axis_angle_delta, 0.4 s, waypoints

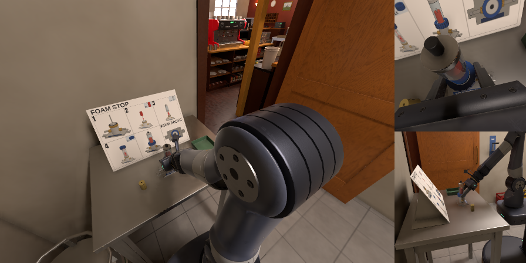R 468 50 63, 73 13 -67, 17 -98 -1, 54. Camera 17 117 580, 70 -33 -63, -43 -91 0

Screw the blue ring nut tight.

position: 0.1 -0.1 0.0; rotation: -0.02 0.00 -1.00 39.6; gripper: 4.5
